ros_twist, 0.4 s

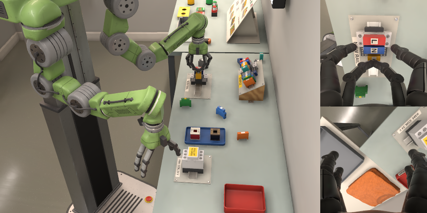R 485 -208 193, 0 0 -100, 35 94 0, 126, tips 18 -74 147, 18 74 147, -18 74 147, -18 -74 147. L 258 512 85, 1 1 -100, 92 40 1, 63, tips 18 39 146, 18 -40 146, -18 -4 146, -18 4 146. Base. Camera 1037 -947 1142, -46 64 -62, 84 53 -7

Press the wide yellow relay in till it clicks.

right_twist: {linear: {x: -0.001, y: -0.001, z: 0.001}, angular: {x: 0.00, y: 0.00, z: 0.00}}
right_gripper: {position: 0.126}
right_thumb: {thumb_x: 0.000, thumb_y: 0.000, thumb_z: 0.000}
right_index: {index_x: 0.000, index_y: 0.000, index_z: 0.000}
right_middle: {middle_x: 0.000, middle_y: 0.000, middle_z: 0.000}
right_ring: {ring_x: 0.000, ring_y: 0.000, ring_z: 0.000}
left_twist: {linear: {x: -0.001, y: -0.004, z: -0.008}, angular: {x: 0.00, y: 0.00, z: 0.00}}
left_gripper: {position: 0.063}
left_thumb: {thumb_x: 0.000, thumb_y: 0.000, thumb_z: 0.000}
left_index: {index_x: 0.000, index_y: 0.000, index_z: 0.000}
left_middle: {middle_x: 0.000, middle_y: 0.000, middle_z: 0.000}
left_ring: {ring_x: 0.000, ring_y: 0.000, ring_z: 0.000}
cmd_vel: {linear: {x: 0.000, y: 0.000}, angular: {z: 0.000}}
